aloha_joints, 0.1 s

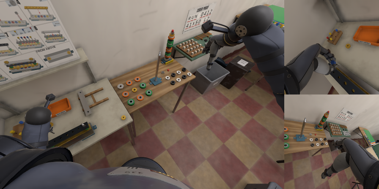R joints 66 38 -46 103 -133 97 -136, 599 -198 1188, 0 0 -100, 100 0 0, 96, tips 15 -12 123, 21 106 124, 4 106 125, -13 107 122, -28 104 102. L joints -28 18 34 131 -8 -106 76, 218 517 943, 0 1 -100, 20 -98 -1, 9, tips 15 -34 124, 23 -58 125, 6 -58 125, -10 -43 56, -22 -42 51. Torso joints 820. Base. Camera 121 13 1521, 57 10 -82, 18 -98 0
[-0.489, 0.309, 0.592, 2.285, -0.137, -1.854, 1.322, 0.09, 0.015, -0.034, 0.124, 0.023, -0.058, 0.125, 0.006, -0.058, 0.125, -0.010, -0.043, 0.056, -0.022, -0.042, 0.051, 1.159, 0.662, -0.798, 1.798, -2.323, 1.687, -2.376, 1.00, 0.015, -0.012, 0.123, 0.021, 0.106, 0.124, 0.004, 0.106, 0.125, -0.013, 0.107, 0.122, -0.028, 0.104, 0.102, 0.820, 0.000, 0.000, 0.000]

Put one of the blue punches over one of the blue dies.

[-0.475, 0.278, 0.524, 2.339, -0.194, -1.919, 1.355, 0.00, 0.015, -0.041, 0.122, 0.023, -0.054, 0.124, 0.007, -0.055, 0.124, -0.010, -0.042, 0.056, -0.022, -0.042, 0.051, 1.159, 0.661, -0.798, 1.799, -2.323, 1.687, -2.375, 1.00, 0.015, -0.012, 0.123, 0.021, 0.106, 0.124, 0.004, 0.106, 0.125, -0.013, 0.107, 0.122, -0.028, 0.104, 0.102, 0.820, 0.000, 0.000, 0.000]
